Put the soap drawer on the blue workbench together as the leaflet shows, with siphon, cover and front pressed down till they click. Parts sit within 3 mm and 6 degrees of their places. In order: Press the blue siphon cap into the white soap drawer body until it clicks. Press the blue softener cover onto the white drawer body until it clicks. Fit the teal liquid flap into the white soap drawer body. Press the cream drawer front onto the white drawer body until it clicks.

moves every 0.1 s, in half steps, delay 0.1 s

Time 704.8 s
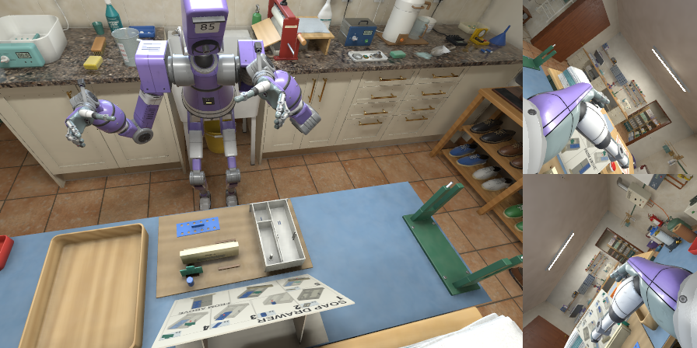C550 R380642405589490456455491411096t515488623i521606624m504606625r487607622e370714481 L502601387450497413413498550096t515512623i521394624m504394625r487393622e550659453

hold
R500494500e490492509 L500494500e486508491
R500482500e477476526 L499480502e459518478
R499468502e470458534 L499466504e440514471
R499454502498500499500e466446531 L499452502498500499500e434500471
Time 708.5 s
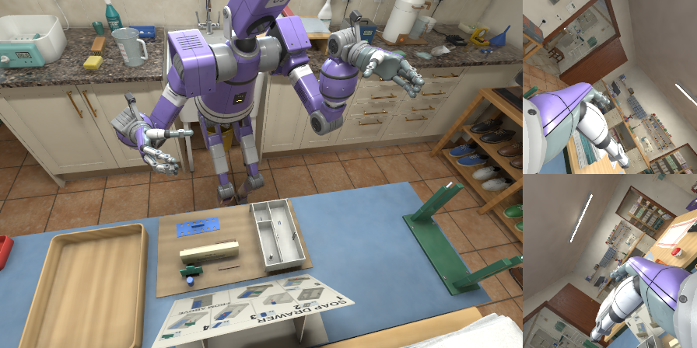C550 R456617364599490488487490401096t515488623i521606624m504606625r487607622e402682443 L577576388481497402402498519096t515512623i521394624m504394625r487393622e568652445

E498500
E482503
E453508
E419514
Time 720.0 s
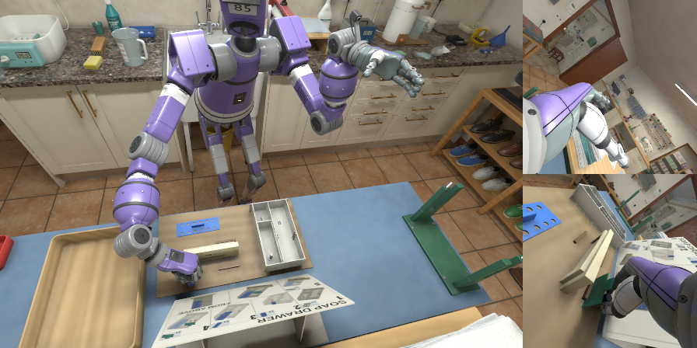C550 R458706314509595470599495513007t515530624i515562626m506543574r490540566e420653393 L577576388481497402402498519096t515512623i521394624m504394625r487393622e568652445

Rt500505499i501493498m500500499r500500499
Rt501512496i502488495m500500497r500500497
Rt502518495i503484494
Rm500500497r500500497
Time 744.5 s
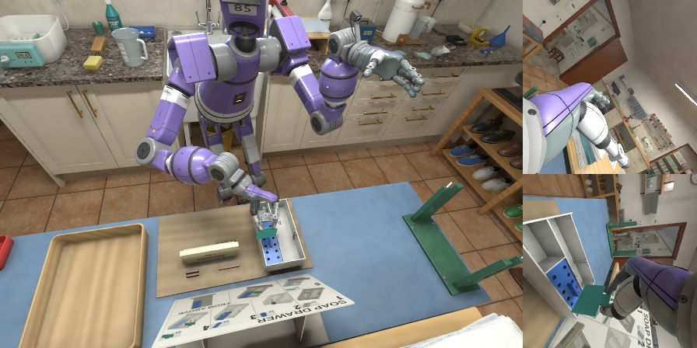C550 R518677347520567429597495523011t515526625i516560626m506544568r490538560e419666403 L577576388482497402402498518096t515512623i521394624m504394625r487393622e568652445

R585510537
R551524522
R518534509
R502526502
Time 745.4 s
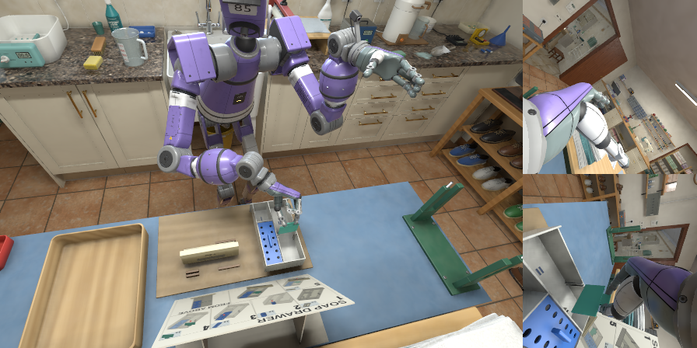C550 R534683354520567429597495523011t515526625i516560626m506544568r490538560e435673404 L577576388481497402402498519096t515512623i521394624m504394625r487393622e568652445

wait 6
R498502500500502500500
R498504500500504498500
R500506500498504498500
R500508500
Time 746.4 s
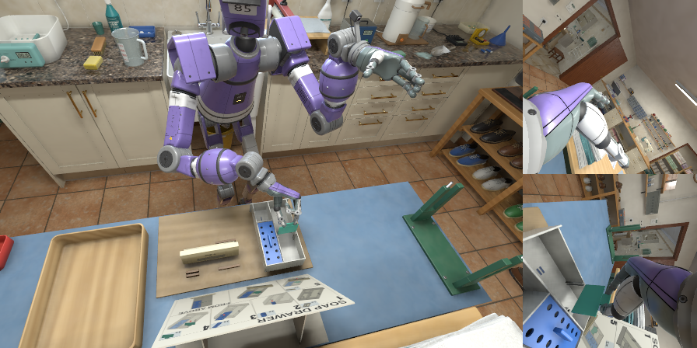C550 R533683354520567428598494521011t515526625i516560626m506544568r490538560e435673404 L577576388481497402402498519096t515512623i521394624m504394625r487393622e568652445

R500510500
R500510500
R500508500
R500510500
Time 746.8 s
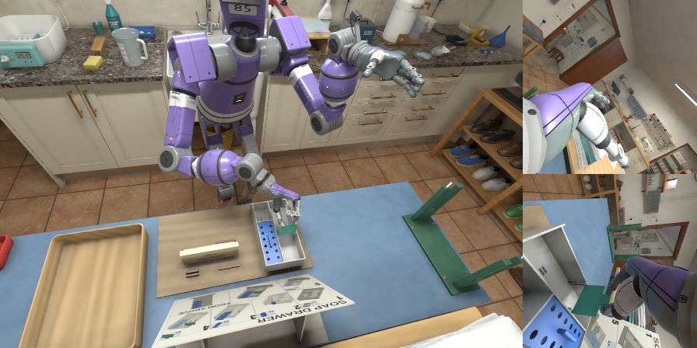C550 R533685354519566427598494521011t514526625i516560626m506544568r490538560e434674405 L577576388481497402402498519096t515512623i521394624m504394625r487393622e568652445

R500510500
R500500500
hold
R498498498
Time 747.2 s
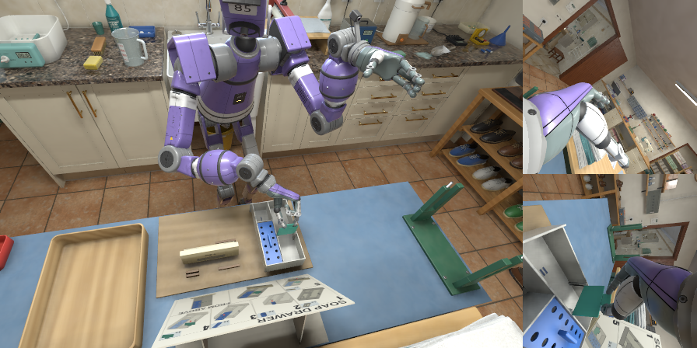C550 R533685354519566427598494521010t513527624i516561626m506544568r490538560e435675406 L577576388481497402402498519096t515512623i521394624m504394625r487393622e568652445

hold
R500500500
hold
hold
R500496500
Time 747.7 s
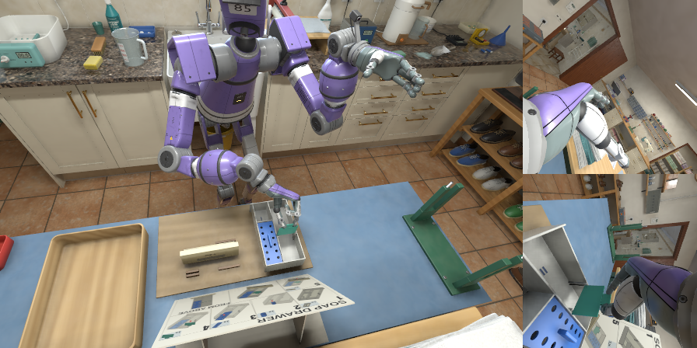C550 R533685354519566427598494521010t514527624i516561626m506544568r490538560e434675405 L577576388481497402402498519096t515512623i521394624m504394625r487393622e568652445

R498490500
R500490500
hold
hold
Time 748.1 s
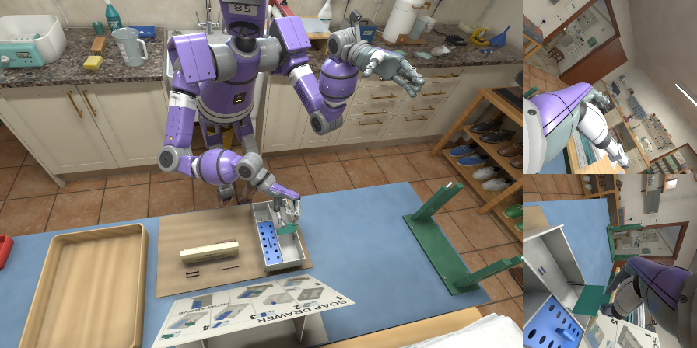C550 R533684354519566428598494521010t514527624i516561626m506544568r490538560e434674405 L577576388481497402402498519096t515512623i521394624m504394625r487393622e568652445

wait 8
R500498500502500498500
R500498500502500496500
R500500498502502496500
R500504500
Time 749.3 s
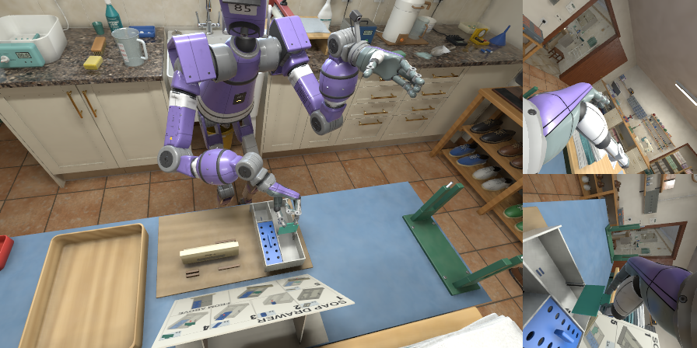C550 R533684354520566428598492520010t514527624i516561626m506544568r490538560e434674405 L577576388481497402402498519096t515512623i521394624m504394625r487393622e568652445

R500508500
R500510500
R500510500
R500508500
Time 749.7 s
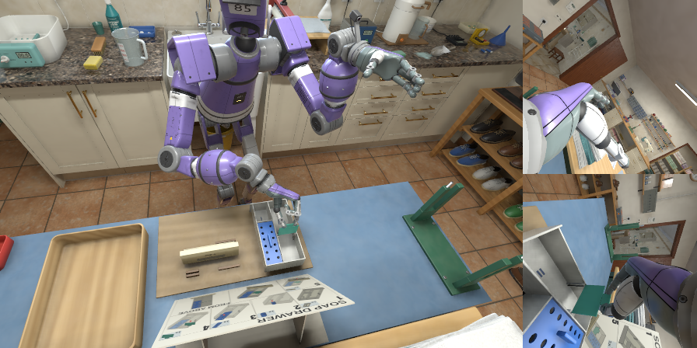C550 R533685354520567428598491520010t514527624i516561626m506544568r490538560e434675406 L577576388481497402402498519096t515512623i521394624m504394625r487393622e568652445

R500506500
R500504500
hold
hold
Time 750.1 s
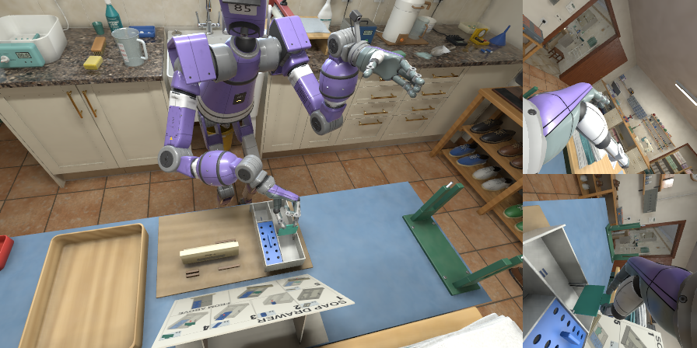C550 R533686354520567428598491520010t514527624i516561626m506544568r490538560e434675406 L577576388481497402402498519096t515512623i521394624m504394625r487393622e568652445

hold
R500518500t501505499i500495498m500500506r500503506
R500536500t501510498i501490497m500500504r500503504
R500546500t501512497i501488496m500500499r500502500
R500544500m500500497
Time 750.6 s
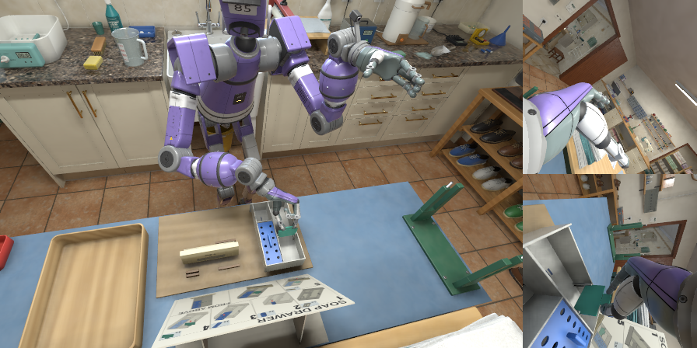C550 R533690354520567428598491520010t514527624i515561626m506543572r490540564e434676408 L577576388481497402402498519096t515512623i521394624m504394625r487393622e568652445

R500534502m500500497r500500497
R500518502m500500497r500500497
R500508500
Rm500500497r500501497
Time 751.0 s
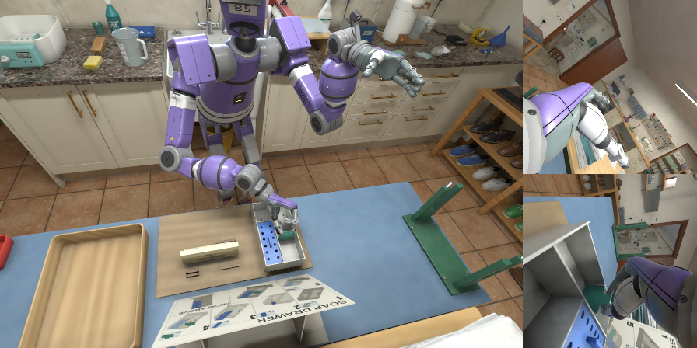C550 R533697354520567428598491520010t514527624i515561626m506544568r490540560e433678410 L577576388481497402402498519096t515512623i521394624m504394625r487393622e568652445

hold
R500500500m500500497r500501498
Rt501509498i501491497m500500498
Rt500503499i500497499m500500501r500500501
R500498500t500499500i500501500
R500496500t500499500i500501500
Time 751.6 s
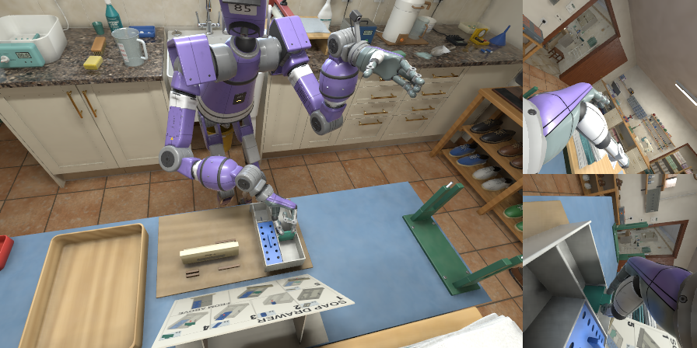C550 R533698354520567428598491520011t514527624i515561626m507544564r490542557e433678410 L577576388481497402402498519096t515512623i521394624m504394625r487393622e568652445

R500492500t500498500i500502500
R500478500500506500500t500498500i500502500
R498460498502512500500t500495500i499507500m500500501r500499501
R488446496504524498500t501495500i500509500m500500502r500499504
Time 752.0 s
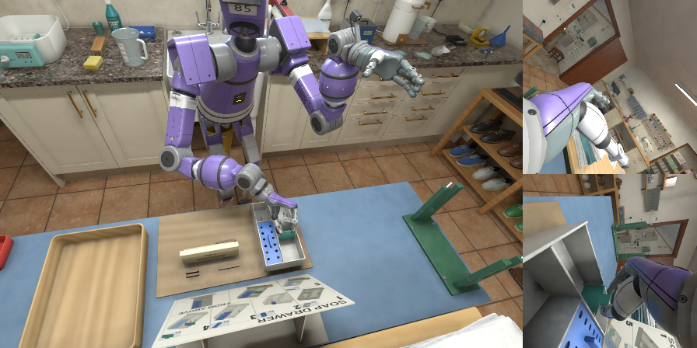C550 R533695354519567428598491518014t514524624i515564626m507544566r490541558e434678410 L577576388481497402402498519096t515512623i521394624m504394625r487393622e568652445

R470444491504536498500t501497500r500499506
R447466484506548498500t501500500i500503500m500500502r500500506
R427494477508556498500m500500506
R417508475508560496500r500500502
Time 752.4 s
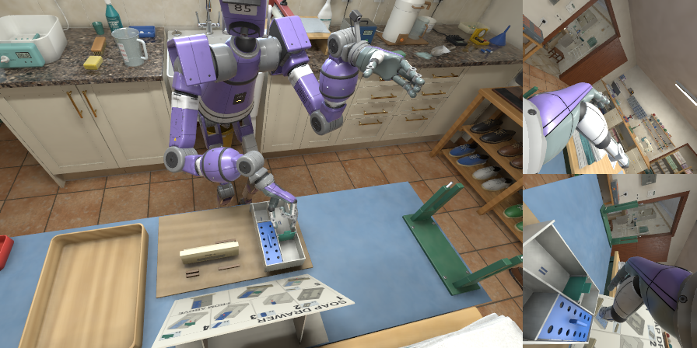C550 R528685352506568427599490498022t514520624i515572626m507544567r490540563e437680412 L577576388481497402402498519096t515512623i521394624m504394625r487393622e568652445

R415510475508558498500m500500505
R417510475508558498500
R417512473508560498500
R417512473508558498500
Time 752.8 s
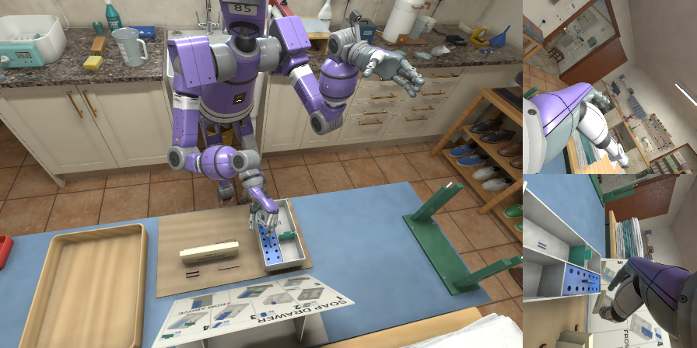C550 R507687346475574438586488451021t515521624i515572626m507544574r490540566e438685418 L577576388481497402402498519096t515512623i521394624m504394625r487393622e568652445

R415510471508558498500
R415510471508558498500
R415510471508558498500
R423510473506554500500
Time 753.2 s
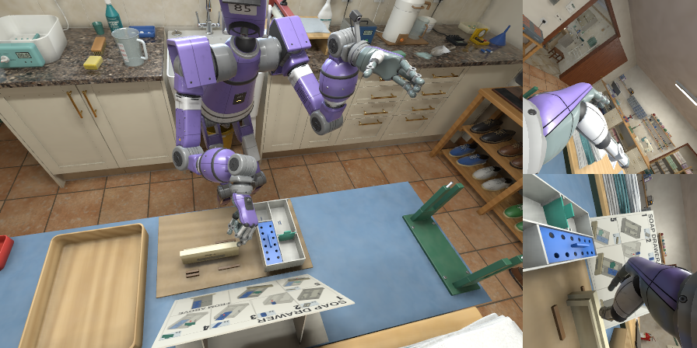C550 R488689341454578458558490419021t515521624i515572626m507544574r490540566e441686419 L577576388481497402402498519096t515512623i521394624m504394625r487393622e568652445

R433508476506546500500
R449506482504534500500
R468504489504522500500
R484502495502512500500
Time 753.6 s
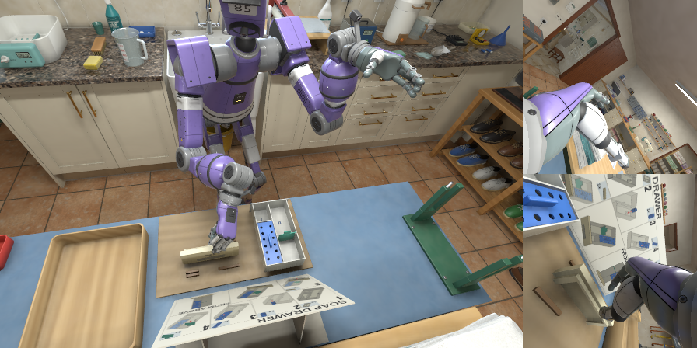C550 R473691337445581479527494404021t515521624i515572626m507544574r490540566e445684417 L577576388481497402402498519096t515512623i521394624m504394625r487393622e568652445

hold
R500500500
hold
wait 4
R500518500
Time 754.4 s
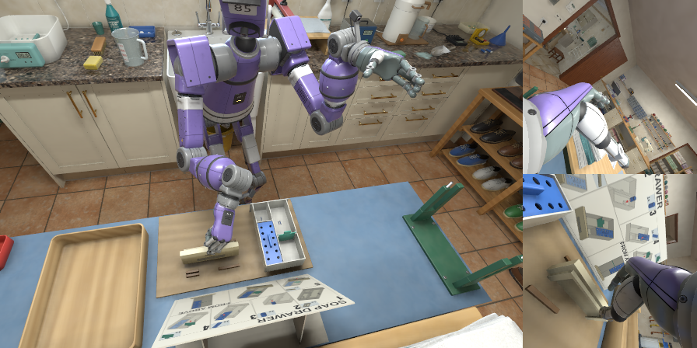C550 R471691336444581483522494403021t515521624i515572626m507544574r490540566e445684416 L577576388481497402402498519096t515512623i521394624m504394625r487393622e568652445

R500534498500498500500
R500536500
R500530500
R500518500
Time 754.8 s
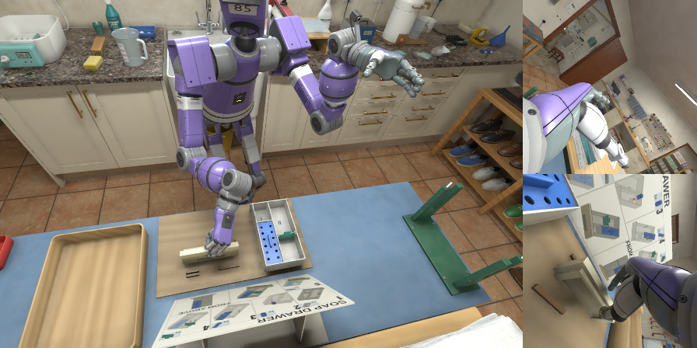C550 R471697336444581482523495403021t515521624i515572626m507544574r490540566e444685418 L577576388481497402402498519096t515512623i521394624m504394625r487393622e568652445

hold
hold
Rt500503500i500496500
Rt500505500i500493500
hold
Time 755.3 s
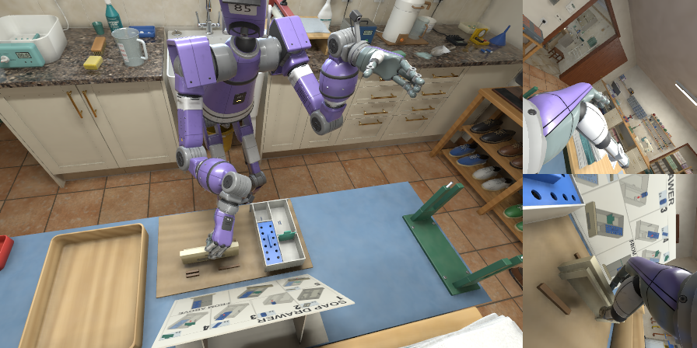C550 R471699336444581482523494403021t515522624i515572626m507544574r490540566e444686419 L577576388481497402402498519096t515512623i521394624m504394625r487393622e568652445

Rt500504500i500493500
Rt500504500i500493500
Rt500504500i501493500
Rt501500500i500497499
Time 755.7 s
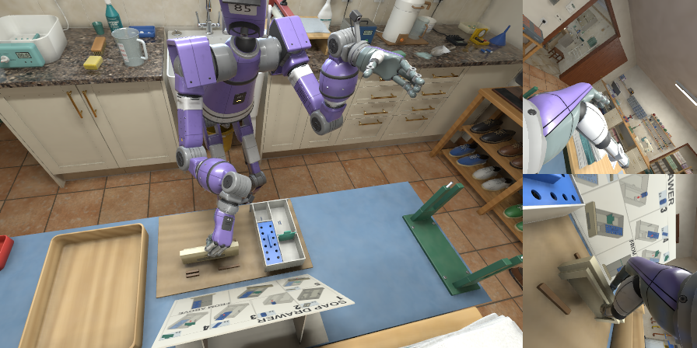C550 R471699336444581482523494403011t515527624i515564626m507544574r490540566e444686419 L577576388481497402402498519096t515512623i521394624m504394625r487393622e568652445

Rt501507498i502491497m500500499
Rt501514496i502485495m500500497r500500497
Rt501520494i503481493
Rm500500497r500500497
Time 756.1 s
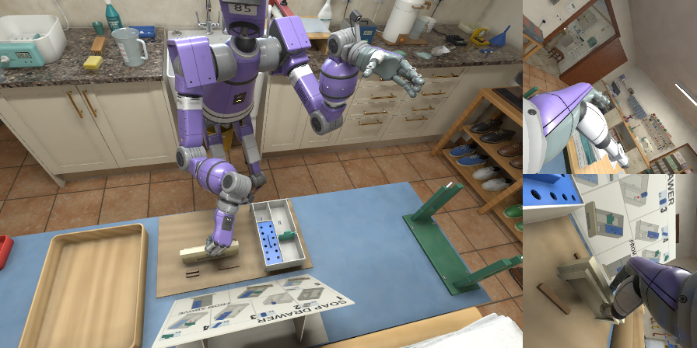C550 R471699336444581482523494403010t515527624i516561626m507544573r490540565e444686419 L577576388481497402402498519096t515512623i521394624m504394625r487393622e568652445

Rt502520494m500500497r500500497
Ri503481493m500500497
Rm500500497r500500497
hold
R500496500500498500500m500500497r500501497
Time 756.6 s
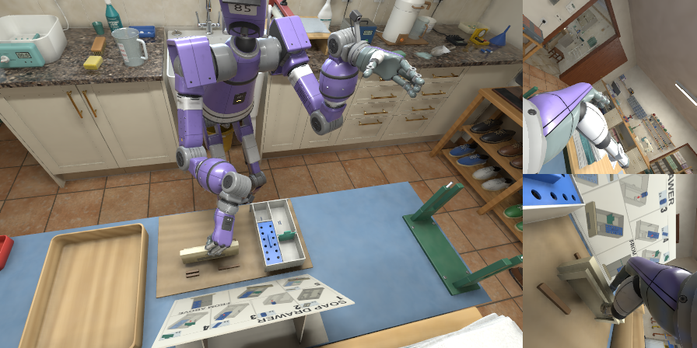C550 R471699336444581482523494403009t515528624i515561626m507544568r490540560e444686419 L577576388481497402402498519096t515512623i521394624m504394625r487393622e568652445

R502482502500490500500
R502464504500478500500m500500497r500501498
R502446510500464500500
R507440516500452500500m500501497r500501499
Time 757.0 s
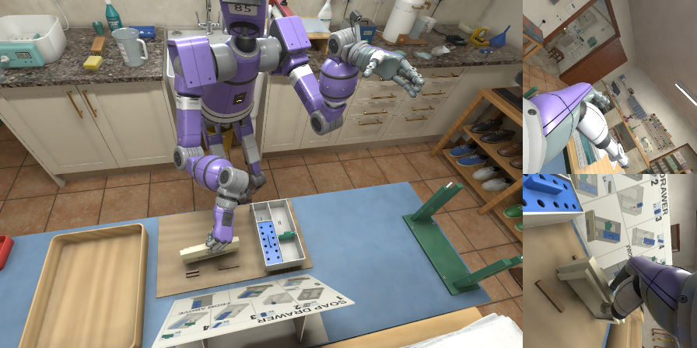C550 R472694337446581475534494406009t515528624i515560626m507544565r490541557e442686419 L577576388481497402402498519096t515512623i521394624m504394625r487393622e568652445

R517456525500446500500
R527474535500440500500
R530488541500438500500r499501499
R532492543500436500500
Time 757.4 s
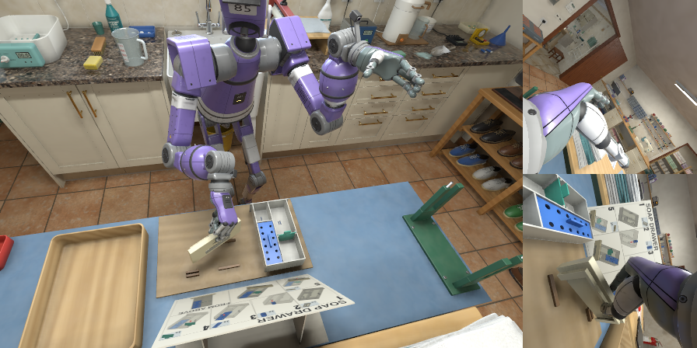C550 R477685342461580455570494429009t515528624i515560626m507545563r490542557e431685420 L577576388481497402402498519096t515512623i521394624m504394625r487393622e568652445

R532492543502438500500
R532492541502438500500
R532492541502438498500
R532494541502438498500
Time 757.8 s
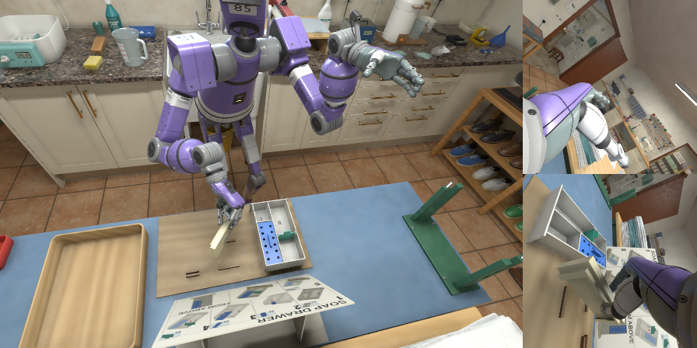C550 R483684350481580443592495462009t515528624i515561626m507545563r489543556e418682421 L577576388481497402402498519096t515512623i521394624m504394625r487393622e568652445

R531492539502436500500
R531494537502438500500
R531492537502438498500
R531492537500438498500
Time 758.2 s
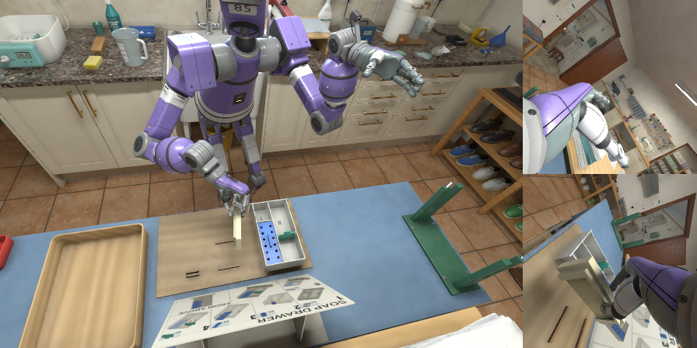C550 R491682358508581441600496508009t515528624i515561626m507545563r489543556e409675419 L577576388481497402402498519096t515512623i521394624m504394625r487393622e568652445

R531492537500438500500
R533492535502436500500e517484467
R533492533502438500500e531492467
R535492535500436500500e541494464
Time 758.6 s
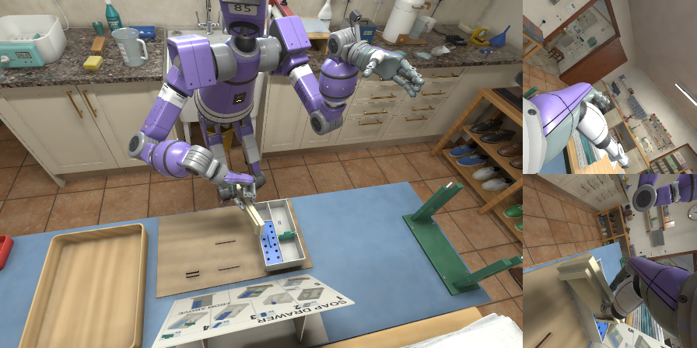C550 R500680368537581454582496557009t515528624i515560626m507545563r489543556e408670413 L577576388482497402402498519096t515512623i521394624m504394625r487393622e568652445

R533492535500438500500
R533492533502438500500
R533492533502440500500
R535492533500440500500
